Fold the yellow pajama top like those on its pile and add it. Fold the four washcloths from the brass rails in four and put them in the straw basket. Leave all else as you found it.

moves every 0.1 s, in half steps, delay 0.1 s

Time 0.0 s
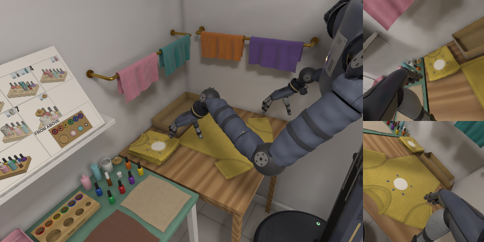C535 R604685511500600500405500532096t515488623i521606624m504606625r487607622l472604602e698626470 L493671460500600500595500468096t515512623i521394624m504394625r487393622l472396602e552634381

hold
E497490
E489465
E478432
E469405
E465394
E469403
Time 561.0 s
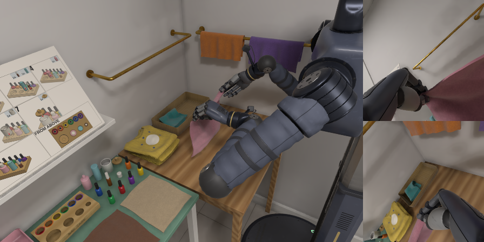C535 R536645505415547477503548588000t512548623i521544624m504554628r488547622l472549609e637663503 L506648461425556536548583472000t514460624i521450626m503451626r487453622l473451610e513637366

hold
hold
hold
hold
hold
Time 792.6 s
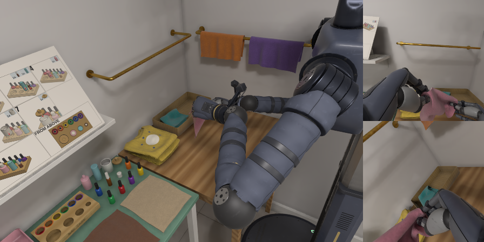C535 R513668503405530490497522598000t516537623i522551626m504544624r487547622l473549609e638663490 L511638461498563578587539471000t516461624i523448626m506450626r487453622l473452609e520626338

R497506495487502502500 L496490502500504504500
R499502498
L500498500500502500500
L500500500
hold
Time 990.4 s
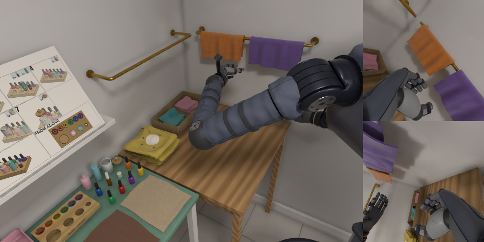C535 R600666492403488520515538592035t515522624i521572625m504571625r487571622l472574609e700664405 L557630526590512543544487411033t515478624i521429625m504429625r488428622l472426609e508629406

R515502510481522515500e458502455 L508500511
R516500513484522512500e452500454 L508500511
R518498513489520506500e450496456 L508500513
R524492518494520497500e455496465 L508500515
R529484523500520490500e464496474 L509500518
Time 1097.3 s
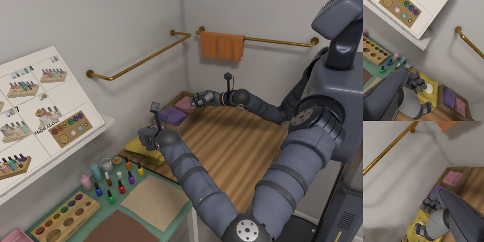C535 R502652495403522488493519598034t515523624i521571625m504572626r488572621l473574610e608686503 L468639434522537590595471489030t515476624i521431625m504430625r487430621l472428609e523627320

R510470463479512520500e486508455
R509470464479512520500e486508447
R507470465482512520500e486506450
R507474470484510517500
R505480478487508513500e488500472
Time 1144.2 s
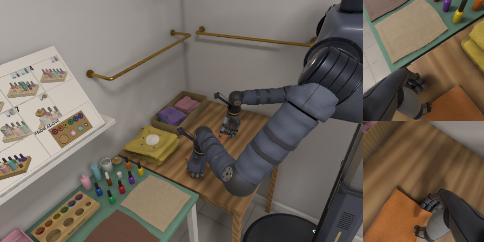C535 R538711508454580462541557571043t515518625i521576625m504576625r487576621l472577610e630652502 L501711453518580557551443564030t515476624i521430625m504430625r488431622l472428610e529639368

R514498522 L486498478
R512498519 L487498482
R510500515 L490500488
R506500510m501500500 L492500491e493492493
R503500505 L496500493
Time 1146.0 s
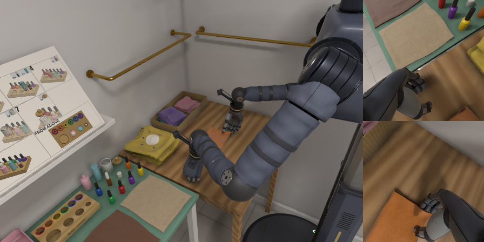C535 R542710514454581463541556571042t515518625i521576625m504575625r487576621l472577610e634651505 L497709447518580557551443564030t515476624i521430625m504430625r488431622l472428610e528636362

R505490511507498493500 L488448484502502503500
R500492507509498492500 L489444483506506506500
R497494507509498492500 L490442480509508506500
R493496507512498493500 L490440480510508508500e488470455
R492498505512498493500 L490440480510508508500
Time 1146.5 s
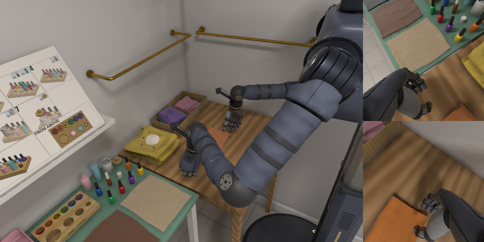C535 R543708517460586468543549576042t515518625i521576625m504575625r487576621l472578610e632650506 L495695443517579559555442561030t515476624i521430625m504430625r488431622l472428610e525632354

R490498506511498491500 L488440481511508510500
R488496507511498491500 L490442480511510510500
R490498506511498491500 L491442482510510508500
R489498505509498492500 L489442483510508508500
R490500504511498491500 L489440483511508510500
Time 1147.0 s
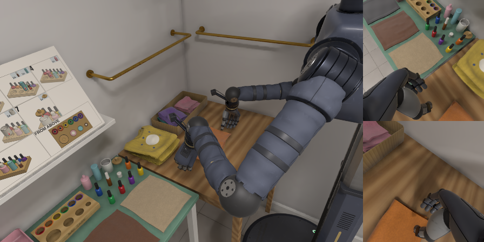C535 R541708519467591476545537581042t515518625i521576625m504575625r487576621l472578610e626650507 L492679438515574565564442550030t515476624i521430625m504430625r488431622l472428610e524623342

R489500505512498493500 L489440483513510509500
R488502500512498493500 L490440485511510507500e495458463
R487504499511498491500 L490440485511508510500
R487504501511498491500 L490440485511508510500
R487504501511498491500 L490442485510510508500
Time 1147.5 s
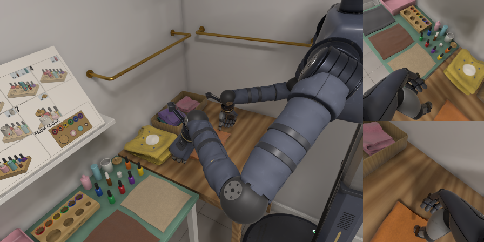C535 R539708520474595484546526585042t515518625i521576625m504575625r487576621l472578610e619650506 L489664434515569571572443540030t515476624i521430625m504430625r488431622l472428610e523614332

R487506499509498492500 L488442484510510508500
R491508496510498494500 L490446485510508508500
R491508496508498495500 L491452486507506507500
R492508495507498496500e483496499 L494462490505504504500
R495508496 L495472492504502502500
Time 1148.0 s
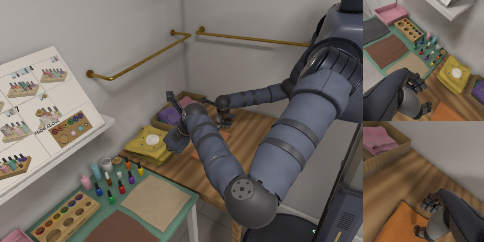C535 R535710520482598493546514588042t515518625i521576625m504575625r487576621l472578610e612649504 L486648430515564575579447529030t515476624i521430625m504430625r488431622l472428610e524604324

R499506498502500499500 L498486497
R500502500
hold
L500500500
hold
R500502500
R500504500
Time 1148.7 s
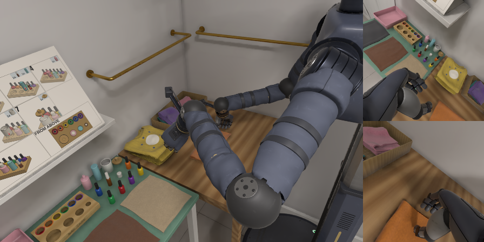C535 R535711520483598495545512588042t515518625i521576625m504575625r487576621l472578610e611648504 L486644429515563576580447528030t515476624i521430625m504430625r488431622l472428610e525601323

R500508500
R500510500
R499510498
R499510498
R500510500
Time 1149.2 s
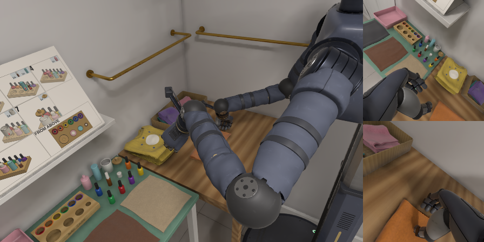C535 R535713520483598495545512588042t515518625i521576625m504575625r487576621l472578610e610648503 L486644429515563576580447528030t515476624i521430625m504430625r488431622l472428610e525601323

R500510500
R500508500
R500508500
hold
Rm499501501
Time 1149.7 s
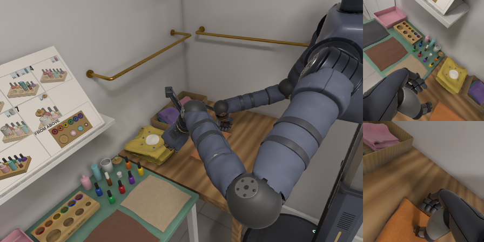C535 R535715520483599496545512588042t515518625i521576625m504574624r487576621l472578610e610648503 L486644429515563576580447528030t515476624i521430625m504430625r488431622l472428610e525601323

Rm499502501
hold
Rt500505500i500496500m500498501r500496500l500498500
Rt500506500i500495500m500497501r500495500l500497500
Rt500506500i500495500r500495500l500496500
Rt500506500i500495500m500496501r500495500l500497500
Rt500505500i500495500m500496501r500495500l500496500
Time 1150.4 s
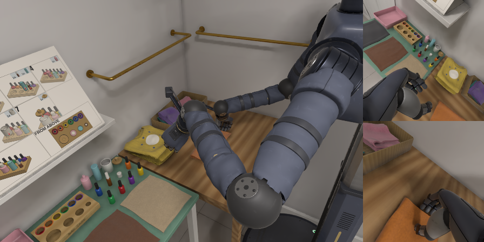C535 R534715520483599496545511588034t515522625i521571625m504572624r488571621l472574610e610648503 L486644429515563576580447528030t515476624i521430625m504430625r488431622l472428610e525601323

Rt500506500i500495500m500496501r500495500l500496500
Rt500506500i500495500m500496501r500495500l500495500
Rt500507499i500495500m500496500r500495500l500494500
Rt500507499i500495500m500496500r500495500l500494500
Rt500507499i500494500m500496500r500495500l500494500
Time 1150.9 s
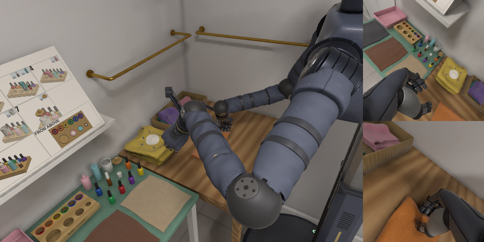C535 R534715520483598495545512588021t515529625i521563626m504566625r488563621l472567610e610648503 L486644429515563576580447528030t515476624i521430625m504430625r488431622l472428610e525601323

Ri500494500m500496501r500495500l500494500
Rt500505500i500494500m500496501r500495500l500494500
R503506501499500498500t500505499i500493499m500495500r500495500l501493499
Rt500504500i500492499m500495500r500495500l501493499
Rt500502499i500492499m500494500r500495500l500494500
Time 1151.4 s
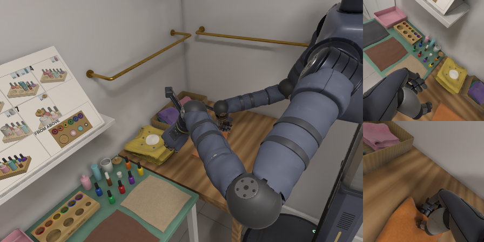C535 R534715520483598495545512588010t515533625i521556626m504560626r487556622l472557609e610648503 L486644429515563576580447528030t515476624i521430625m504430625r488431622l472428610e525601323

Ri500492498m500494499r500495500l500496500
Rm500494499r500495500l500496500
Ri499497499m500494499r500496500
Rm500494499
Rm500493499
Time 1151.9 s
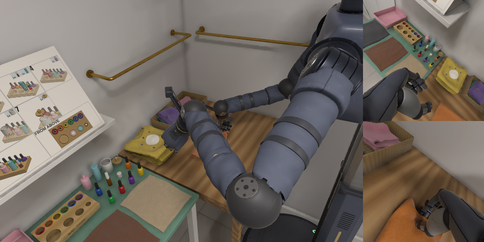C535 R534715520483598495545512588008t515530625i522552626m504554626r487548622l472549609e610648503 L486644429515563576580447528030t515476624i521430625m504430625r488431622l472428610e524601323

Rt500505499m501498499
Rt502521494i499488496m501495497
Rt504537485i498480491m501490494
Rt506546476i497475487m501487493
Ri497475487m502487493
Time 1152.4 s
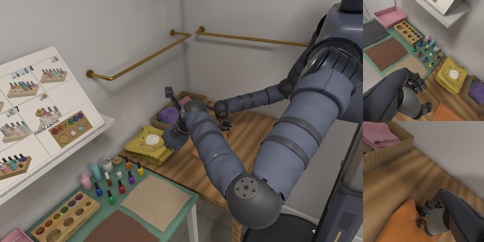C535 R534715520483598495545512588002t515534625i521551626m503552626r487547622l472549609e610648503 L486644429515563576580447528030t515476624i521430625m504430625r488431622l472428610e525601323

Rm502487493
Rm502486493
hold
Rt506542476i497474486
Rt506543476
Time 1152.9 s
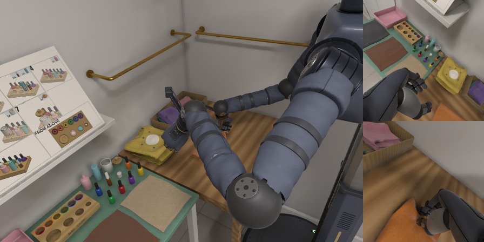C535 R534715520483598495545512588000t515535624i521551626m502550625r487547622l472549609e610648502 L486644429515563576580447528030t515476624i521430625m504430625r488431622l472428610e525601323

R503506501m504487493
Ri497473486
hold
hold
R503508501
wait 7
R503502501
R502496499500500500500
R501488497498500501500
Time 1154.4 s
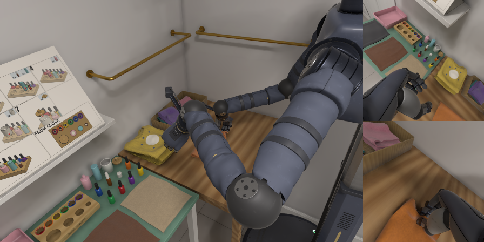C535 R534715520483598495545512588000t515535624i521550626m502549625r487547622l472549609e610648503 L486644429515563576580447528030t515476624i521430625m504430625r488431622l472428610e525601323

R501480497497500502500t506541479i497475487m503488494
R498474497498500504500t504534485i497479490m503490495
R498472497498500504500t503526490i498483493m501491496
R498472497t502522492i497485494m499492496
R498474497497498502500
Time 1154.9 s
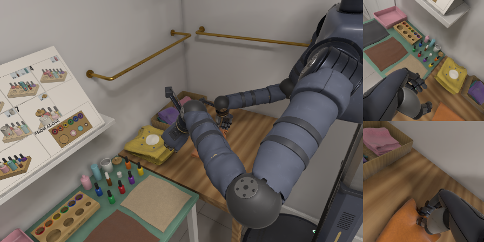C535 R534709519481598493545515588000t515535625i521551626m504550626r487547622l472549609e611649503 L486644429515563576580447528030t515476624i521430625m504430625r488431622l472428610e525601323

R498480497t503523491
R499486498498500501500
hold
hold
R500500500
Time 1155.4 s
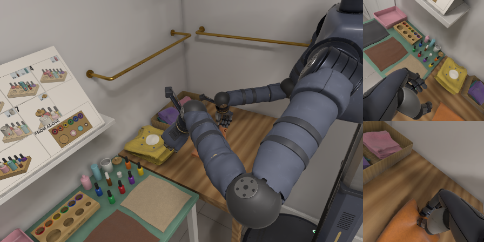C535 R533705518480598491544517588001t514535625i517551625m503550626r487547622l472549609e612649504 L486644429515563576580447528030t515476624i521430625m504430625r488431622l472428610e525601323

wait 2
R498494497
R496488490499500503500e499498506
R493482485498500504500
R490480485495498503500
R489478479495498503500
R487478475495500503500
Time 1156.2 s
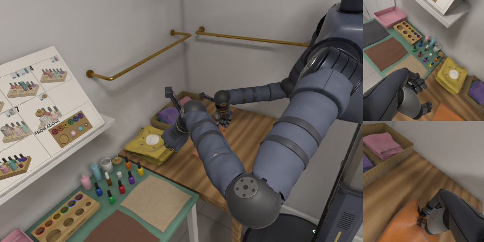C535 R532702515478597489543520588001t514535625i517551625m503550626r487547622l472549609e612648504 L486644429515563576580447528030t515476624i521430625m504430625r488431622l472428610e525601323

R486482474495500503500
R485486472496498505500
R486492471496498505500
R485496469494498506500
R484498467493498507500
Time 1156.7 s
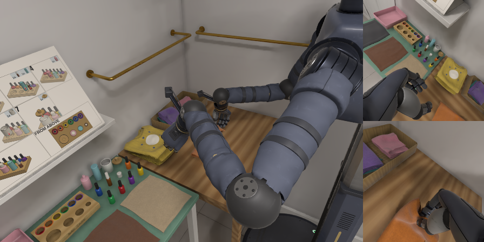C535 R528697509475596486542524588001t514534625i517551625m503550626r487547622l472549609e610649501 L486644429515563576580447528030t515476624i521430625m504430625r488431622l472428610e525601323

R484498467494500506500
R484500467493500504500
R484506467493498504500
R485514472494498506500
R487520473494498506500
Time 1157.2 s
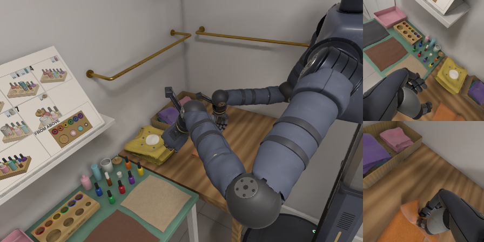C535 R524697499470593479539532586001t514534625i517551625m503550626r487547622l472549609e608649497 L486644429515563576580447528030t515476624i521430625m504430625r488431622l472428610e525601323

R487522473494498506500e496500490
R488524474494500506500
R488524477496500505500
R488526477498498504500
R487524480498498504500
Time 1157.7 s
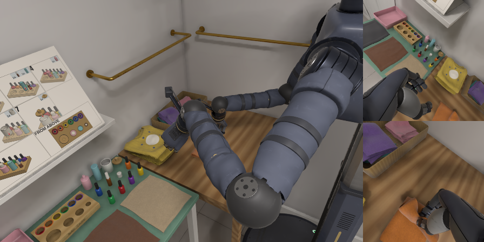C535 R520703493466591475537537585001t514534625i517550625m503549626r487547622l472549609e607650493 L486644429515563576580447528030t515476624i521430625m504430625r488431622l472428610e525601323

R490522485
R495518489498500501500
R495514492499500503500
hold
R501502497498500501500
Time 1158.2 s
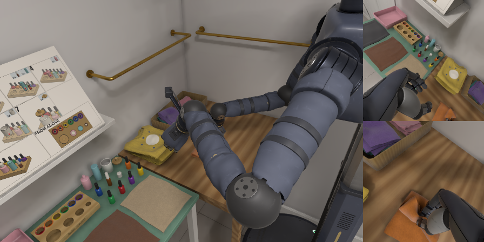C535 R517709488464590473536539585001t514534625i517550625m503549626r487547622l472549609e605650490 L486644429515563576580447528030t515476624i521430625m504430625r488431622l472428610e525601323

hold
hold
R499498498
R497496495t502515495i502493497m501501499r499507501l498506501
R495496492t501499499i503509501m500513500r499516501l498516502
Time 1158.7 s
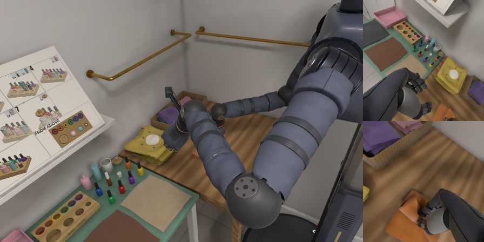C535 R517709487464589473535540585001t514534625i518550625m503549626r487547622l472549609e605650490 L486644429515563576580447528030t515476624i521430625m504430625r488431622l472428610e525601323

R494496490t501487500i502520501m500522500r500524500l499522501
R495494492t500484500i502520500r500517500l502520499
R496494493t500486500i501516499m501513500r501509499
R496496493t500495500i501507499r501506499l501506499
R495496492t500499500m500502500
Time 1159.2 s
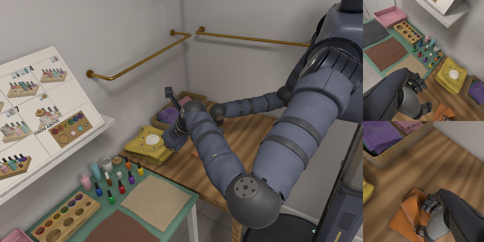C535 R516708485464589473535540585040t515519625i521574626m504573626r487571622l472575610e604650488 L486644429515563576580447528030t515476624i521430625m504430625r488431622l472428610e525601323

R495496492i500499500
R495494492i500499500
R495494489e490496504
R493492485e486494509
R490492485e485494507
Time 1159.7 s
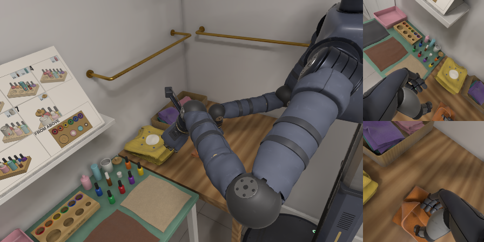C535 R514706482464589473535540585040t515519625i521574625m504574626r488575621l472577609e602649488 L486644429515563576580447528030t515476624i521430625m504430625r488431622l472428610e525601323

R489490483e483494503
R490488480e483492503
R492488479e482492502
R490486480e482492502
R489486483e482492502
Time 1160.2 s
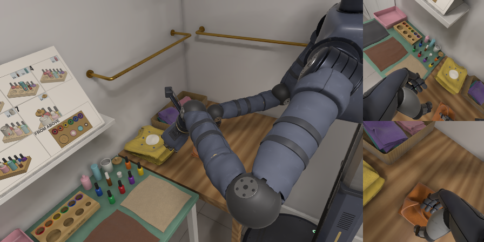C535 R512703477464589473535540585040t515519625i521574626m504574626r488575621l472577609e598647489 L486644429515563576580447528030t515476624i521430625m504430625r488431622l472428610e525601323

R490488485e485492502
R493488488e486492504
R495490489e488492507
R497494492e489494509
R498496497
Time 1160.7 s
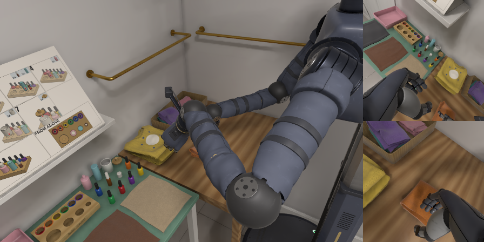C535 R509700474464589473535540585040t515519625i521574625m504574626r488575621l472577609e594645490 L486644429515563576580447528030t515476624i521430625m504430625r488431622l472428610e525601323

hold
hold
hold
R499498503502494499500t500498500i500502500m500502500r500502500l500502500
R499498506502490499500e494492520
R498496511503484498500r500501500e491488534
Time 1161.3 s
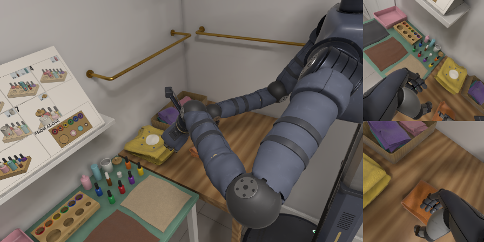C535 R509700473464589473535540585040t515519625i521574626m504574626r488575621l472577609e593644491 L486644429515563576580447528030t515476624i521430625m504430625r488431622l472428610e525601323

R495494515503478498500e493488533
R496492517502472496500e495490529
R496492517504470495500
R495494518504470495500
R494494516505470497500
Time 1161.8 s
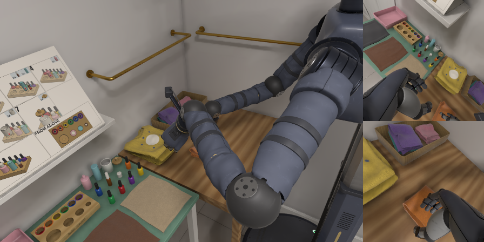C535 R509699477473591469517536592044t515517625i521576626m504576626r488577621l472579609e592642499 L486644429515563576580447528030t515476624i521430625m504430625r488431622l472428610e525601323

R494496516505470497500
R495496515504470495500
R495498515504470495500
R495500515505470497500
R494500513503470498500
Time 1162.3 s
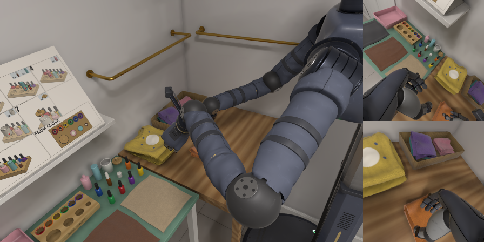C535 R507698481485593467494532594044t515517625i521576626m504576626r488577621l472579609e591639504 L486644429515563576580447528030t515476624i521430625m504430625r488431622l472428610e525601323

R494500513503470498500
R494502513505470497500
R493504511504470495500e491484520
R493504511504470495500
R495504510505470497500
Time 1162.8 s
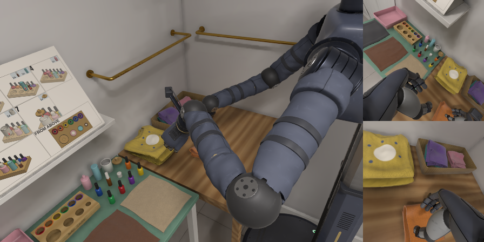C535 R506698484498595469466529590044t515517625i521576626m504576626r488577621l472579609e590636509 L486644429515563576580447528030t515476624i521430625m504430625r488431622l472428610e525601323

R495506510505470497500
R495506510505470497500
R495506510505470497500
R495508510502470496500
R498510511502470496500
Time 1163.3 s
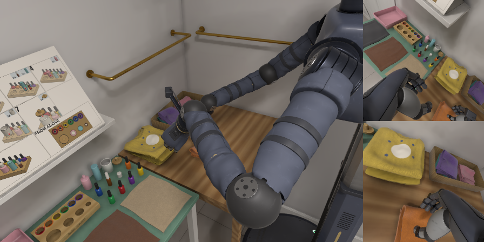C535 R505700487508596474446526580044t515517625i521576626m504576626r488577621l472579609e588633513 L486644429515563576580447528030t515476624i521430625m504430625r488431622l472428610e525601323

R498512511505470497500
R498518511505472497500
R499526513505474497500
R499534510503476498500
R500540507503478498500
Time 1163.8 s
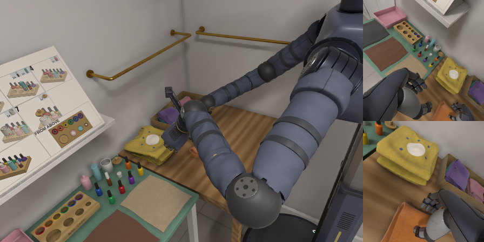C535 R505704491519597482426526562044t515517625i521576626m504576626r488577621l472579609e587632514 L486644429515563576580447528030t515476624i521430625m504430625r488431622l472428610e525601323

R501538502
R502532499500496500500e495502492
R502524496
R502516499
R502510499
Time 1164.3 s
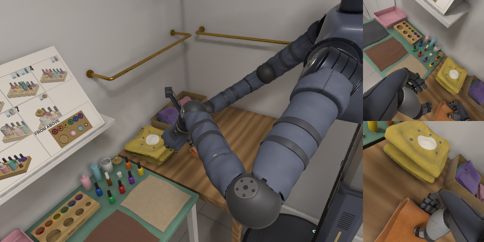C535 R505713491522596485420526554044t515517625i521576626m504576626r488577621l472579609e586632512 L486644429515563576580447528030t515476624i521430625m504430625r488431622l472428610e524601323

hold
Ri500502500
hold
Rt501505500i500497501m500495500r500496500l500497500
R504506500498500497500t500506500i500496501r500495500l500496500
R506506498496500493500t500506500i500495500m500494500r500495500l500496500
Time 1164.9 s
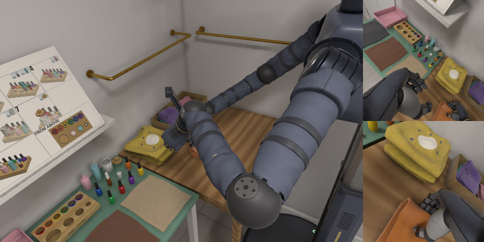C535 R505714491521597486420525554040t515519625i521574626m504573626r488575622l472577609e586633511 L486644429515563576580447528030t515476624i521430625m504430625r488431622l472428610e524601323

R508506497494500490500t500505500i500493500m500494500r500495500l500495500
R506506498494500490500t500505500i500494500m500494500r500495500l500495500
R504506500495500492500t500505500i500495500m500494500r500495500l500495500
R505504497496500490500t500506500i500494500m500494500r500495500l500495500
R506504498496500490500t500507500i500495500m500494500r500495500l501494500
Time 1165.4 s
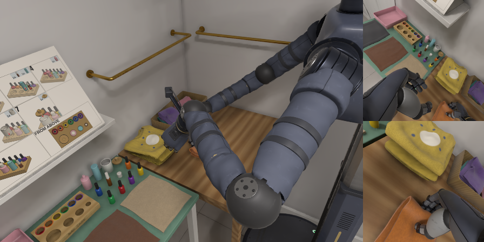C535 R506714491527594481422533552024t515525625i521564625m504564626r488566621l472569609e584632510 L486644429515563576580447528030t515476624i521430625m504430625r488431622l472428610e525601323

R504504500495500492500t500507499i500495500m500494499r500495500l501494500
R504504500495500492500t500508499i500494500m500493499r500495500l500494500
R503502498496500493500t500508499i500494500m500494499r500495500l500494500
R503502498496500493500t500503500i500494500m500494500r500495500l500494500
R504502500496500493500t500502499i500493499m500494499r500495500l500494500
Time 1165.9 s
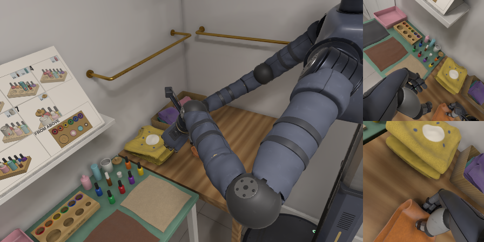C535 R507715490534591477424541551013t515529625i521557626m504557626r488558622l472560610e582631509 L486644429515563576580447528030t515476624i521430625m504430625r488431622l472428610e525601323

R503502498497500495500i500492499m500493499r500495500l500494500
Ri500493499m500493499r500495500l500494500
R500500500i500494498m501493499r500495500l500494500
Rt501513497i499495498m501497498r500494500
Rt502522495i499492497m501496497
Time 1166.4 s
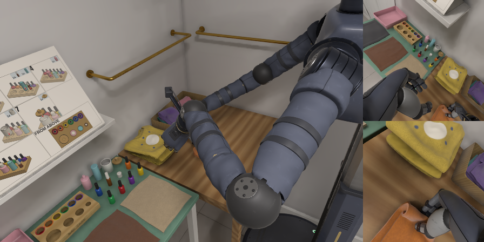C535 R507715490537590476425544550010t514525625i522550625m504550627r488551622l472550610e581630508 L486644429515563576580447528030t515476624i521430625m504430625r488431622l472428610e524601323

Rt503530491i498488495m500494496
Rt503529490
Rt503529490i499487494m501492496
hold
hold
Rt503529490i496488495m500491496
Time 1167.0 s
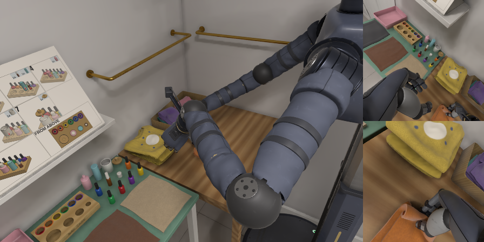C535 R507715490537590476425544550006t515529625i524549625m504552626r487548622l472549610e581630508 L486644429515563576580447528030t515476624i521430625m504430625r488431622l472428610e525601323

hold
R500500500t503530490m501490496
R500498500501502502500i495488494
R499494503503502505500t503531489m501490495
R499490503504502507500
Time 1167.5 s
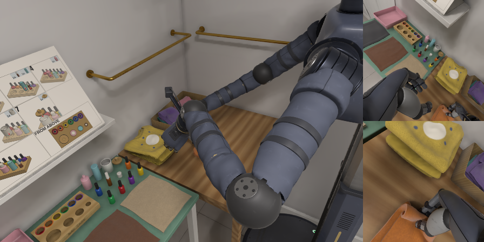C535 R507714490536590476425544550005t515529626i525548625m505551627r488548622l472549610e581630508 L486644429515563576580447528030t515476624i521430625m504430625r488431622l472428610e525601323

R499486503505502508500i493489495
R499484503505502508500
R498484504507502507500i496486494
R498482504507502507500
R499484503505502508500
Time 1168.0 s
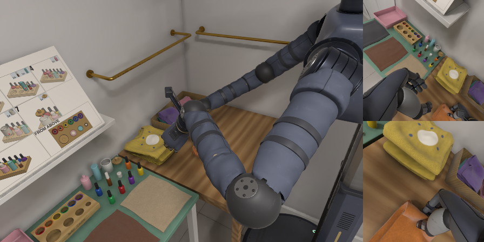C535 R506711491529593480424536554005t513530625i518549625m504551627r488547622l472549610e585631512 L486644429515563576580447528030t515476624i521430625m504430625r488431622l472428610e525601323

R499486503504502507500
R498488501503500505500
R499490503503500505500
hold
hold
